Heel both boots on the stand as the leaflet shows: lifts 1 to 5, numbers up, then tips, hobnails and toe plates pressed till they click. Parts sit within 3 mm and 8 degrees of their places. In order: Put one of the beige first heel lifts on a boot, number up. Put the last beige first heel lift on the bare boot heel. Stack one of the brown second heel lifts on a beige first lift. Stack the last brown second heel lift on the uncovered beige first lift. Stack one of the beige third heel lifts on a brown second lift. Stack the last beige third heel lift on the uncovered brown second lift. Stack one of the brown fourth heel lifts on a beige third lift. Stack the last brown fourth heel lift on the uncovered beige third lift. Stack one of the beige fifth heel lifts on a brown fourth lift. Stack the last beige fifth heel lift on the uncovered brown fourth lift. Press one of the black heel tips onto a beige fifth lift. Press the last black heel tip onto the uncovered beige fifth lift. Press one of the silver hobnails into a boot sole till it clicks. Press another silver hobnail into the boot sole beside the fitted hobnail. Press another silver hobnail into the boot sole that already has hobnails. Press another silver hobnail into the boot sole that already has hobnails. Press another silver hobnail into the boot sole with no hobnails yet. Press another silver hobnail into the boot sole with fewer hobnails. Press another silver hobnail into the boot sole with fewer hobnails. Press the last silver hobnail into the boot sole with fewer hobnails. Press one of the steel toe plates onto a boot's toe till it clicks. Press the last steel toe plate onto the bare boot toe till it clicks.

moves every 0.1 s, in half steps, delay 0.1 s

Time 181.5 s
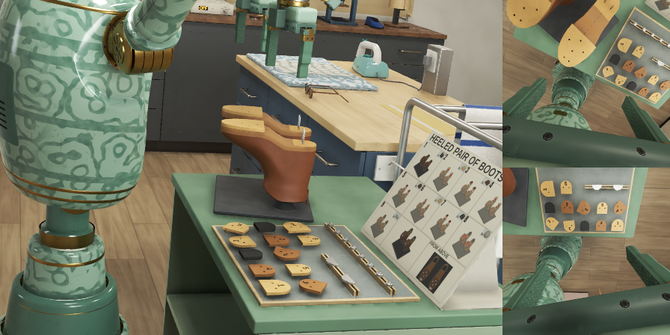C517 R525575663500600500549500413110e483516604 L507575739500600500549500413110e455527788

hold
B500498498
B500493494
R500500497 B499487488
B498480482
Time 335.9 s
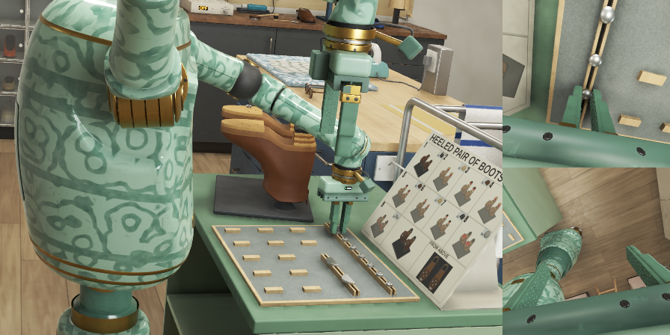C517 R535575526500600500508500400110e473516491 L570673709501600500404501473014e504593728

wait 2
L500480500
L500458500500502500500
L497436502e493466518
L495420504501504502500e495454519
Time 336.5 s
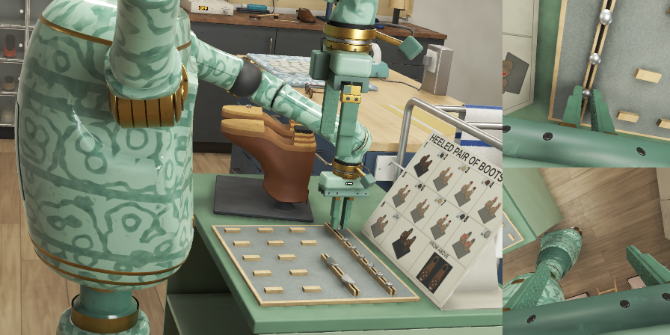C517 R535575526500600500508500400110e473516491 L570667709501600500404501474014e503589730

L492404509500504503500
L487396513498506501500
L478392517498506501500
L468394524500506503500
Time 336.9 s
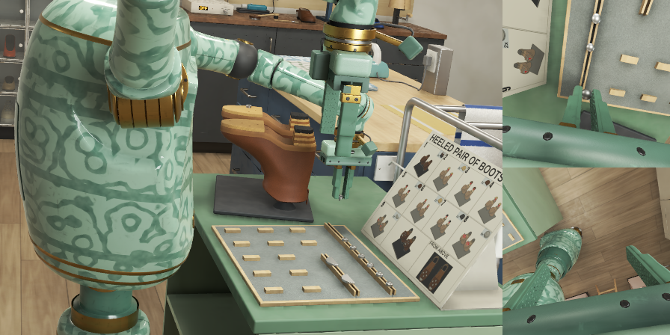C517 R536575526500600500508500400110e473516491 L567646711501600500403501478014e498578736

L460402530500506503500
L455406537
L450414546501504502500
L447420556501506502500
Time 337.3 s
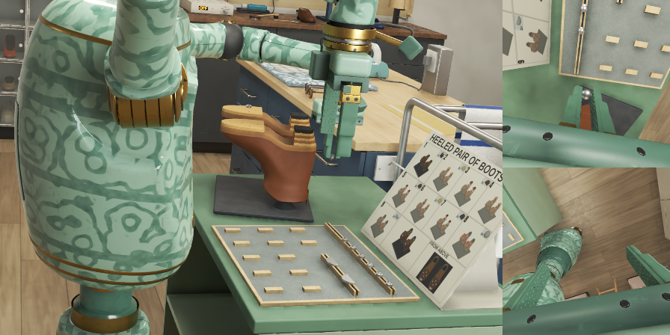C517 R535575526500600500508500400110e473516491 L558625718501600500402501481014e487570742

L443432564498506501500
L442440572498506501500
L441450581500506503500
L443460587500506503500
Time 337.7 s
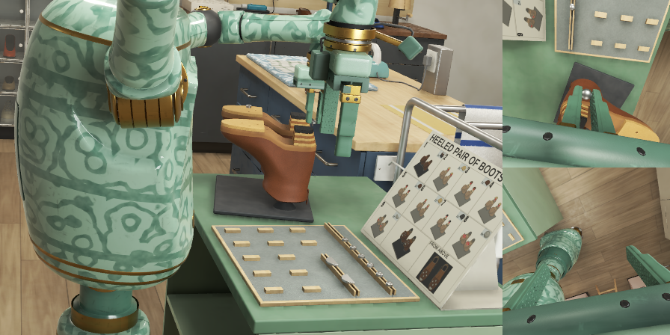C517 R535575526500600500508500400110e473516491 L546611733501600500401501486014e473566747

L446470594501506502500
L448480597501506502500
L451490600500506500500
L452498599500506500500
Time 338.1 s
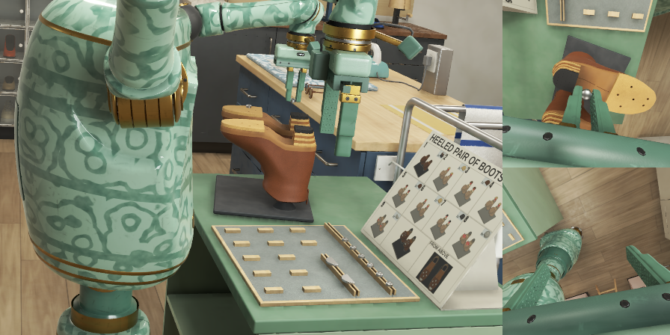C517 R535575526500600500508500400110e473516490 L534605753500600500400500490014e463566748

L454506601501506502500
L456514601503506500500
L456524601502504499500
L459532594502504499500
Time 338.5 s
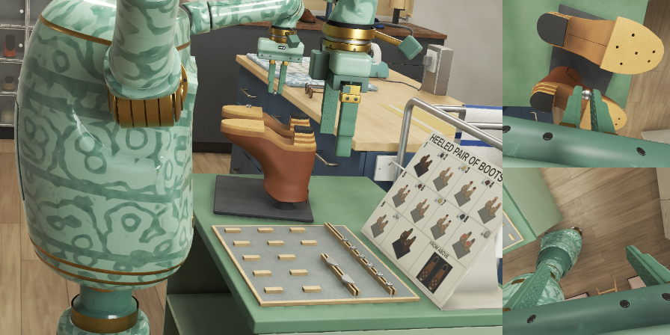C517 R535575526500600500508500400110e473516490 L524607775500600499400500495014e459566748

L464538581503506500500
L472540559503506500500
L484534535503506500500
L491526517
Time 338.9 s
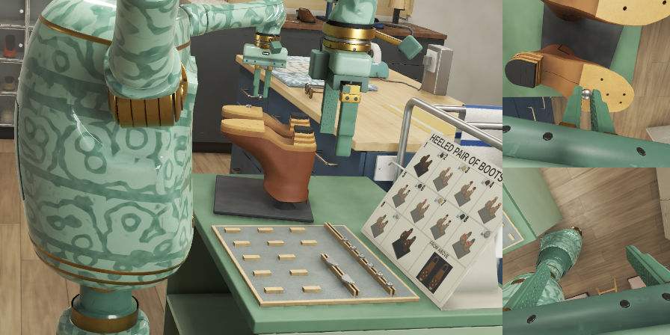C517 R535575527500600500508500400110e473516490 L517615790500600499400500499014e459567748

L495516506
hold
hold
hold
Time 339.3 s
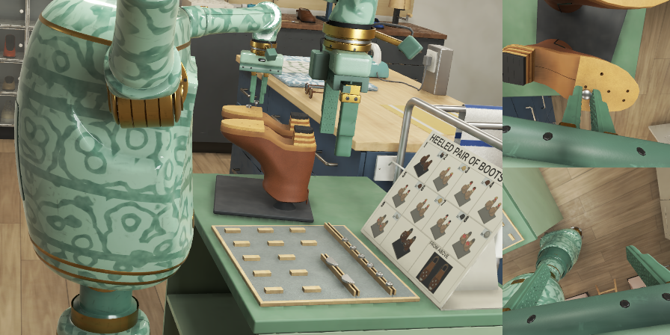C517 R535575527500600500508500400110e473516491 L516618792500600500400500500014e459567748

L502504499
L502510499499498498500
L500514500
L498516501
L500518500
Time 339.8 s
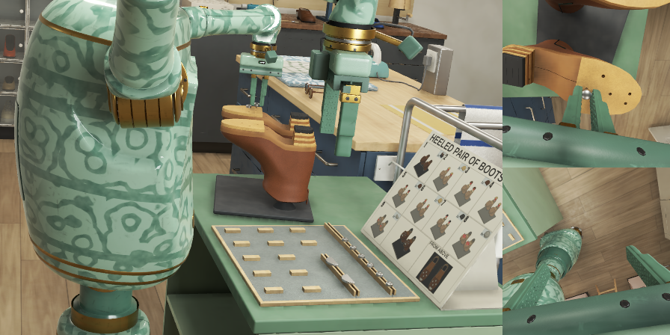C517 R535575527500600500508500400110e473516491 L517621792500600500400500499014e459568748

L500518500
L500518500
L498520501
L498520501
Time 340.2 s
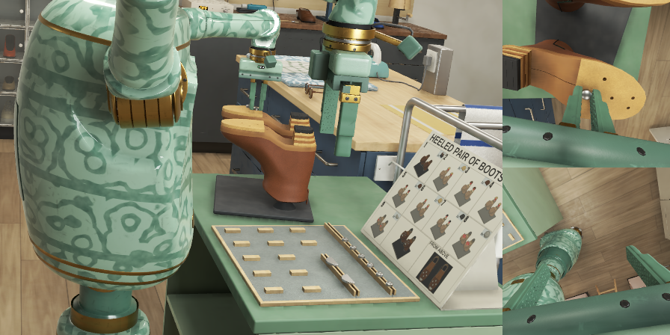C517 R535575526500600500508500400110e473516491 L517623792501600500400501499014e459568748

hold
L500506500
L500496500
L500494500
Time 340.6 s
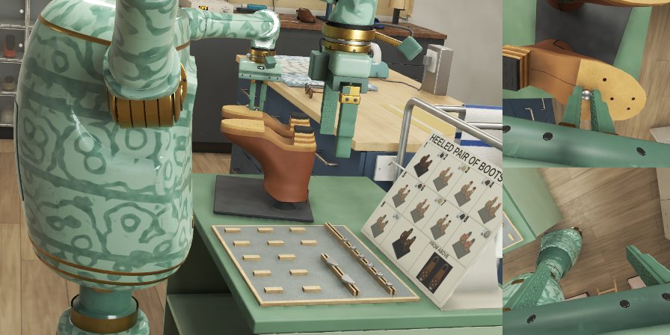C517 R535575526500600500508500400110e473516491 L517623792501600500400501499014e459568748

hold
hold
hold
hold
L500502500500500500510
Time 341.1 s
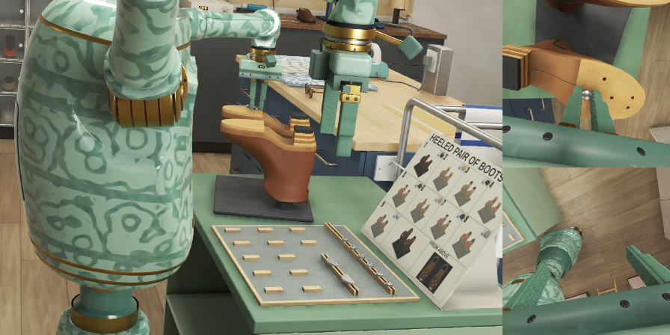C517 R535575527500600500508500400110e473516491 L517623792500600500400500499014e459568748

L500502500500500500507
L500498500
L499486498
L500478497
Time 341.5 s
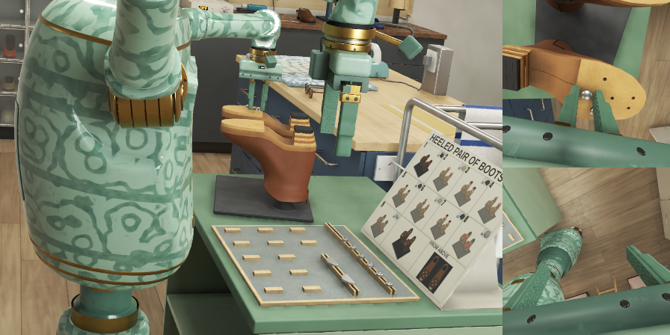C517 R535575527500600500508500400110e473516491 L517623792500600500400500499021e459568748

L499484498
hold
L500498500
L500498500500500500479
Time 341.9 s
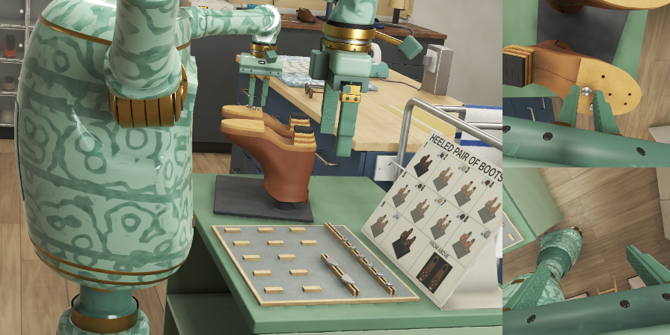C517 R535575527500600500508500400110e473516491 L517620792500600500400500499021e459567748

hold
hold
hold
L500502500
L500510500
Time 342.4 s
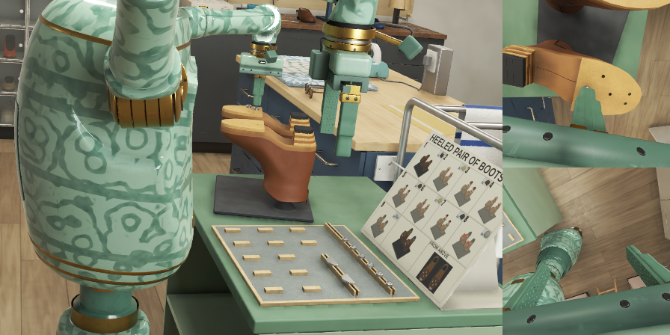C517 R535575526500600500508500400110e473516491 L517620792500600500400500499000e459567748

L499516498
L499518498
L500520500
L498520501
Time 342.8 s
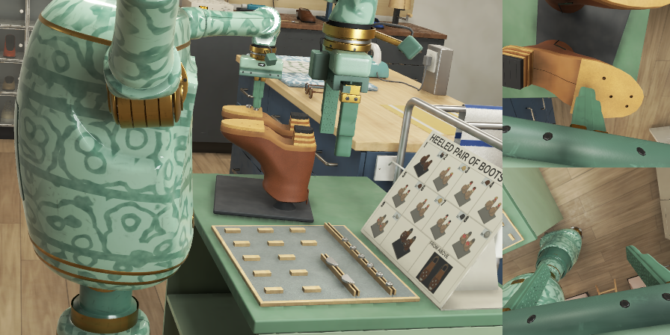C517 R535575526500600500508500400110e473516491 L517622791501600500400501499000e459568748

L500518500
L500506500
L500496500
L500494500
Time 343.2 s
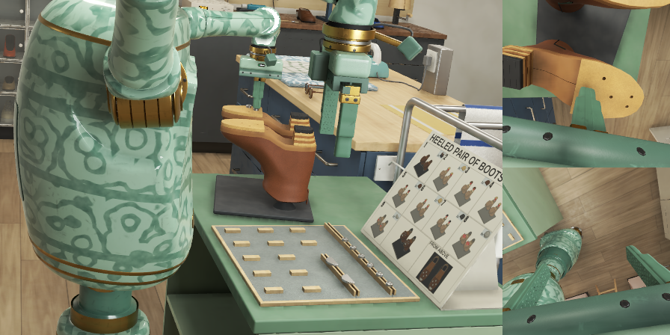C517 R535575526500600500508500400110e473516491 L517621791500600500400500499000e459568748

hold
hold
hold
L502480499
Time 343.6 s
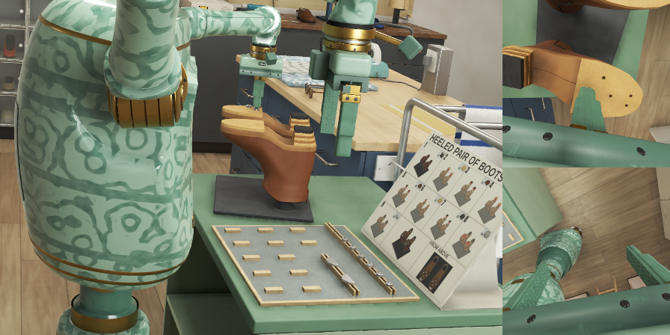C517 R535575526500600500508500400110e473516491 L517621791500600500400500499000e459568748

L504462492
L513452470500498500500
L524450446500496500525
L533460425500496500500
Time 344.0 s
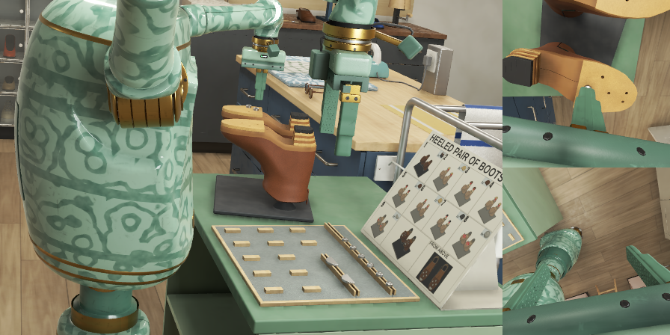C517 R535575527500600500508500400110e473516491 L519613787501600500400501498000e458567748

L538474408498496501500
L541484398498494501500
L541494396498494501500
L541502396498494501500
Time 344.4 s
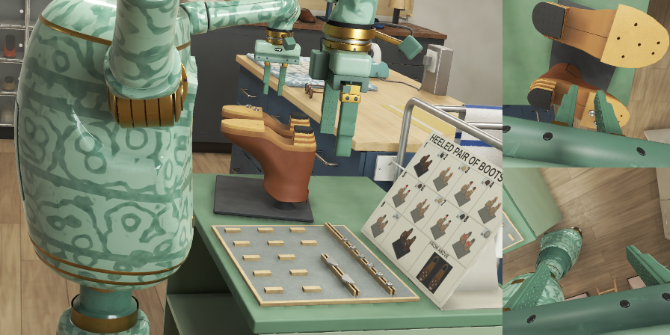C517 R535575527500600500508500400110e473516491 L528607767501600501400501494025e459566748

L541510396498494501500
L544516396498494501500
L546520399
L547526404499496498500
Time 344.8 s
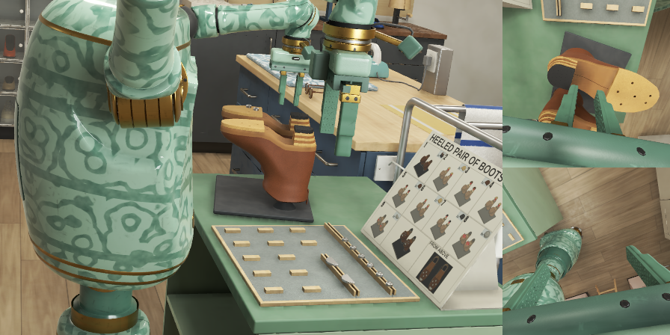C517 R535575526500600500508500400110e473516491 L537610745500600501400500490025e467568748

L550532407499494498500e558504491
L550538411498494501500e565506486
L553542414500494500500e567514482
L554552419500494500500
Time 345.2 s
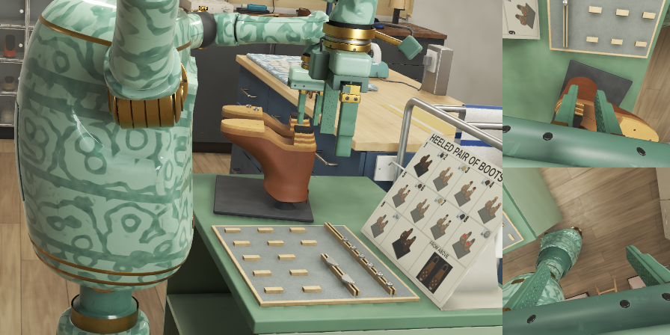C517 R535575526500600500508500400110e473516491 L548617725500600500401500486025e481570745

L556556425499494498500
L555564433499494498500
L555572438
L554580446500496497500
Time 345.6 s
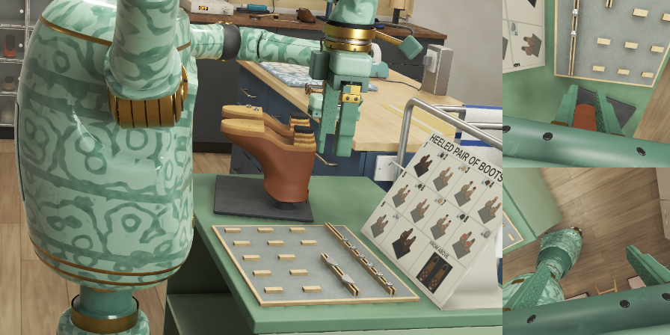C517 R535575526500600500508500400110e473516491 L561630709499600500402499482025e497576737

L549586455500494497500
L539592465500494500500
L531596474502494499500
L519590483500494497500
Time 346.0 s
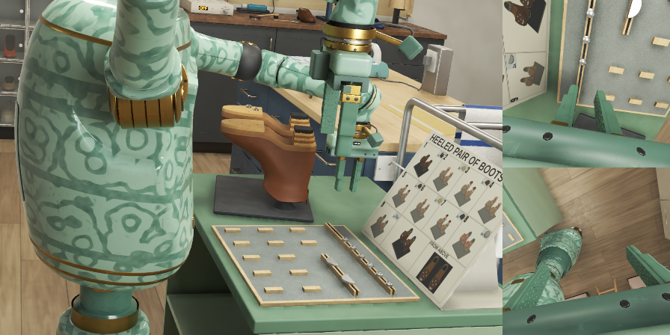C517 R535575526500600500508500400110e473516491 L571650699499600500403499478025e507587728

L508574491500496497500
L502554499500496497500
L500534500500496497500
L498516501
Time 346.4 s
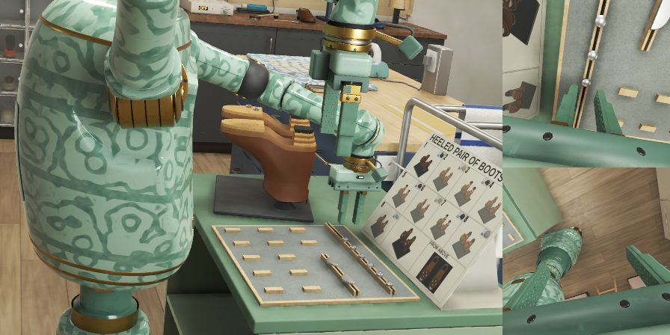C517 R535575526500600500508500400110e473516491 L573664697500600500403500474025e508593725

L498506501
L500500503500500500500
hold
L500500500
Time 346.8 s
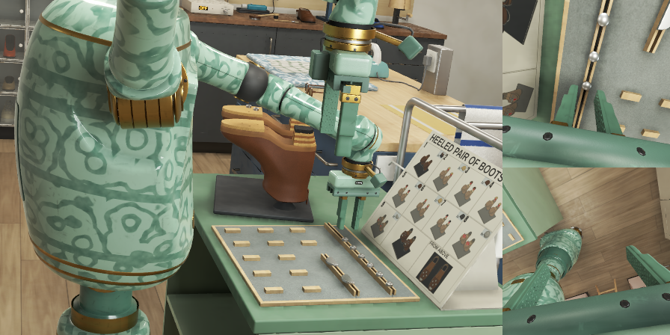C517 R535575526500600500508500400110e473516491 L573666697500600500404500473025e508593725

L499510498
L497522500
L498528501
L498528501
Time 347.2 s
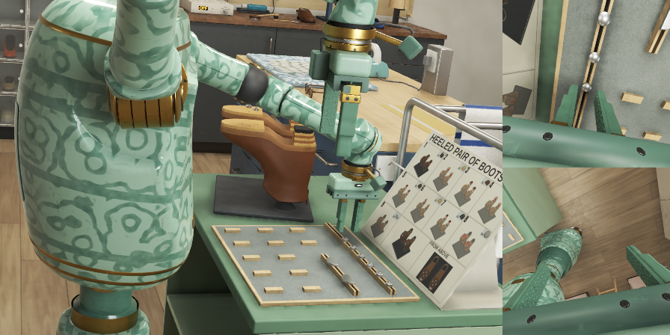C517 R535575526500600500508500400110e473516491 L573669697500600500404500473025e508595723

L500520500
L498512501
L497506500
hold
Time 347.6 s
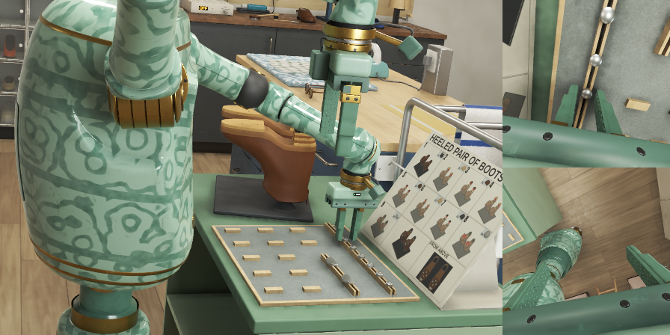C517 R535575526500600500508500400110e473516491 L573673698500600500404500473025e508597723

hold
L500498500500500500475
hold
L500500500
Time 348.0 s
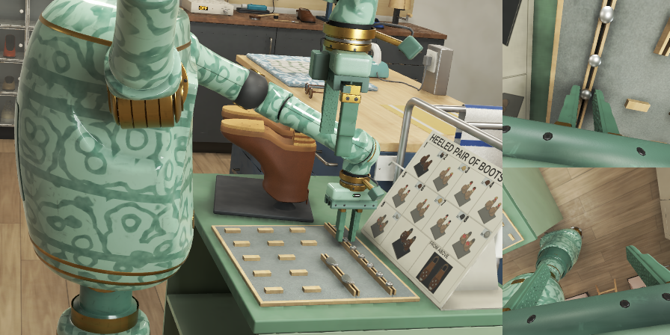C517 R535575526500600500508500400110e473516491 L573673697500600500404500473014e508597723

hold
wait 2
L500480500
L500458500
L498436504
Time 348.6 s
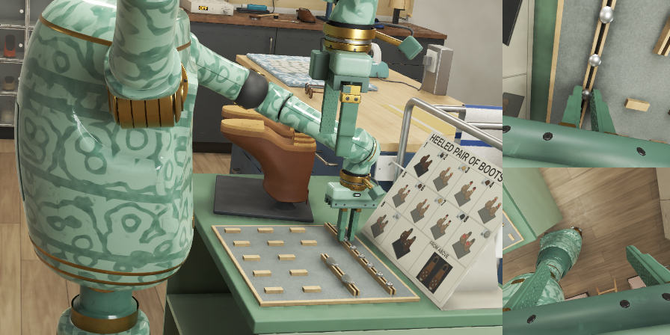C517 R536575526500600500508500400110e473516491 L573670697500600500404500474014e508595724

L496422505498502501500
L493408510498504501500
L488398517500506500500
L482394526501506502500
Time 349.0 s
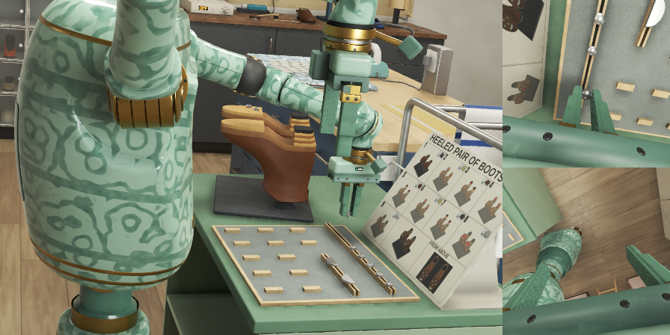C517 R536575526500600500508500400110e473516491 L572652699501600500403501476014e505586730

L475398534500504503500
L470404543500504503500
L466412551498506501500
L461418560498506501500
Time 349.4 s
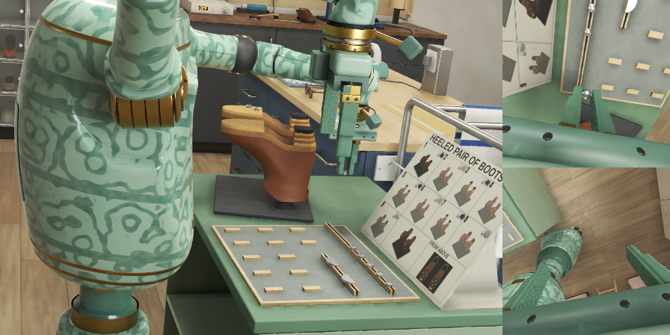C517 R535575526500600500508500400110e473516491 L566631707501600500402501479014e498576737

L454426568500504503500
L447436576500504503500
L445446580500506500500
L443454584500506500500
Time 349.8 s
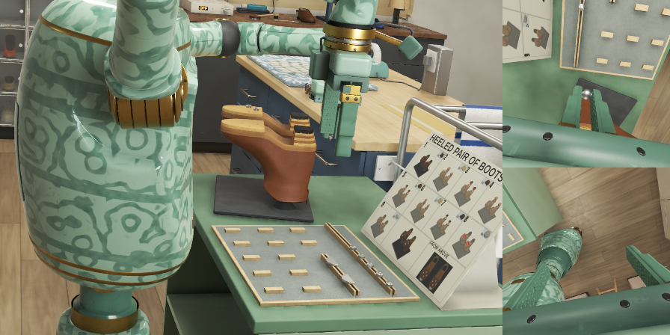C517 R535575526500600500508500400110e473516491 L555616722501600500401501483014e484570744

L442466585500504503500
L440472589500504503500
L440480589500506500500
L437488589500506500500
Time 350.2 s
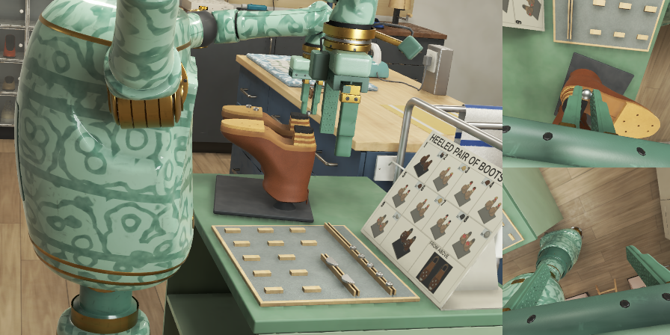C517 R535575526500600500508500400110e473516491 L543609741500600500401500487014e470568747

L435492590500504500500
L438498590501504502500
L440504589501504502500
L438508587500506500500
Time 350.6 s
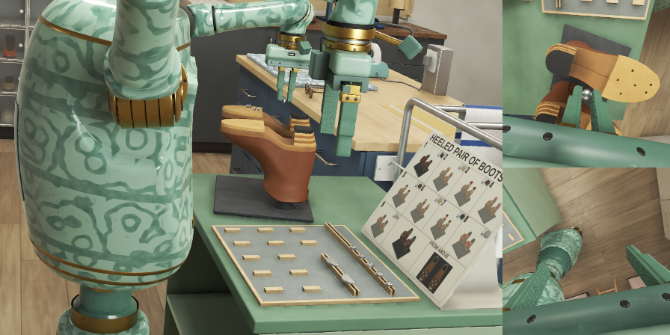C517 R535575526500600500508500400110e473516491 L529608761500600499400500491014e458566748

L437512589502506499500
L437520589502504499500
L442524582500504500500
L450526573503504500500
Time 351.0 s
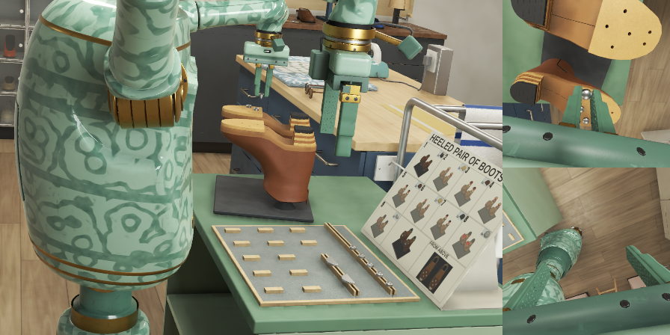C517 R535575526500600500508500400110e473516491 L515611780500600499400500495014e451566748

L461528558503504500500
L474524535503504500500
L486518521502504499500
L494510509
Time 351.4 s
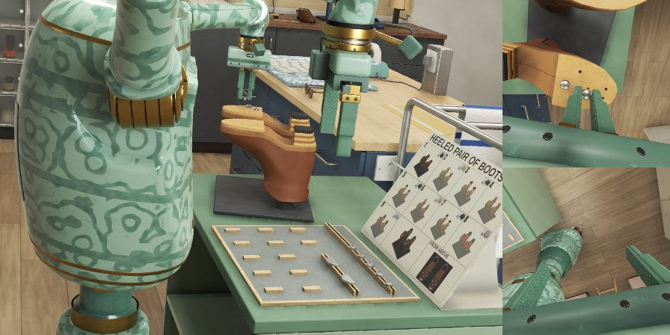C517 R535575527500600500508500400110e473516491 L508617791500600500400500498014e450566748

L498504501
hold
hold
hold
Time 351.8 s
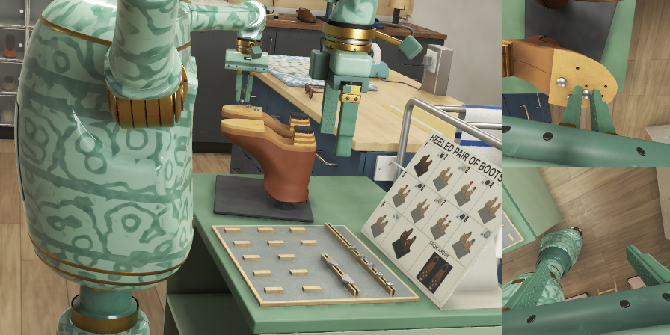C517 R535575527500600500508500400110e473516491 L507618792500600500400500499014e450566748

hold
L502500499
L503500498
hold
L500498500
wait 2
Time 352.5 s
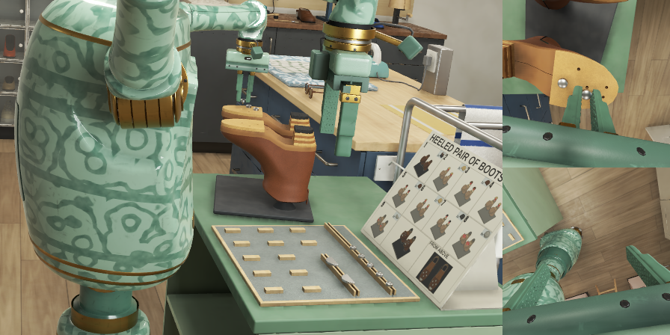C517 R535575527500600500508500400110e473516491 L508618792500600500400500499014e450566748

L498506501500502500500
L497510500
L497512500
L498514501
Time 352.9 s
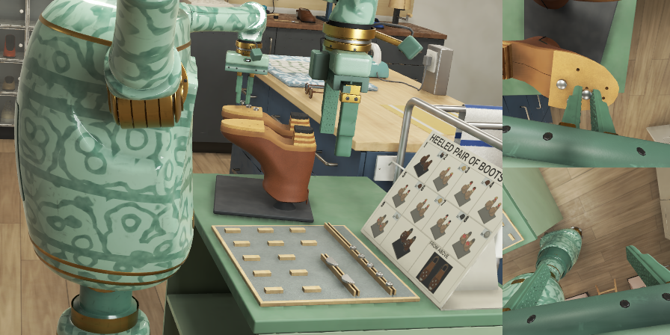C517 R535575527500600500508500400110e473516491 L507620792500600500400500500014e450566748

L500514500
L500510500501500502510
L500504500501500502507
L500502500500500500500
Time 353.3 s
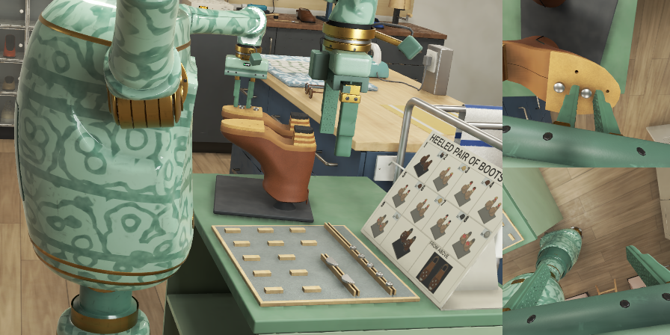C517 R535575526500600500508500400110e473516491 L507622792499600500400499500021e450566748

hold
L499498498
L499488498
L500478497
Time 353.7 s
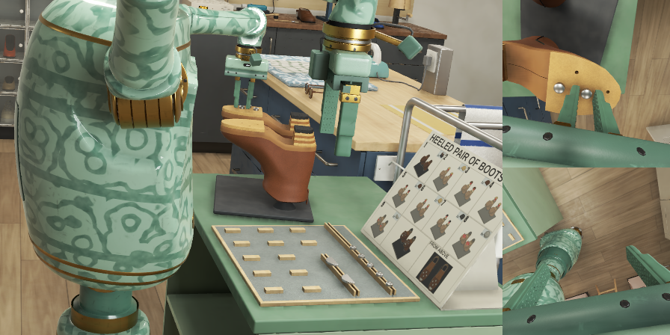C517 R535575526500600500508500400110e473516491 L507622792500600500400500500021e450566748

L502484499
L500494500
hold
hold
L499500498500500500479
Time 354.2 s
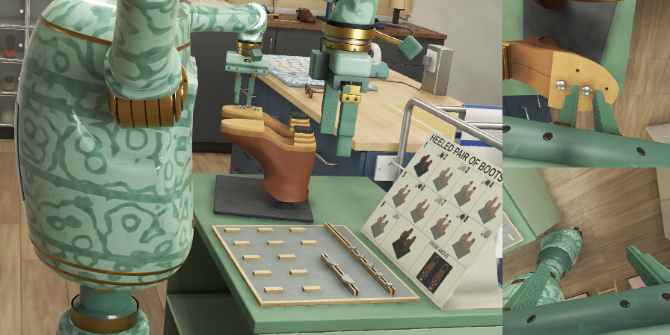C517 R535575527500600500508500400110e473516491 L507620792500600500400500500021e450566748

hold
hold
hold
hold
L500508500
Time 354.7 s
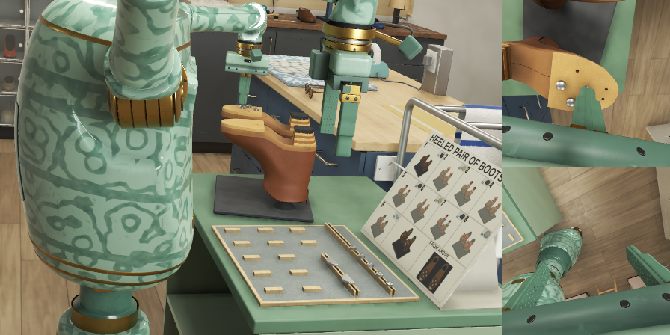C517 R535575527500600500508500400110e473516491 L507620791500600500400500500000e450566748

L500516500
L500518500
L498518501
L498520501
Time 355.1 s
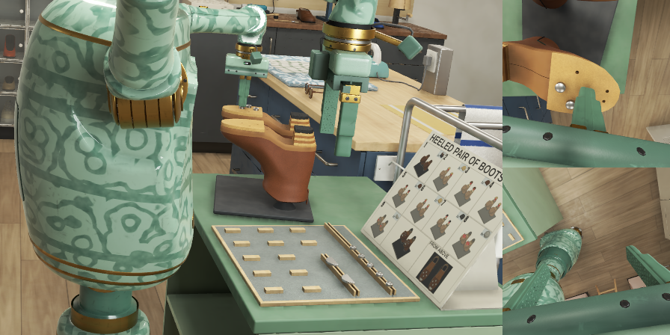C517 R535575526500600500508500400110e473516491 L507621791500600500400500500000e450566748

L498516501
L500506500
L500494500
L500492500
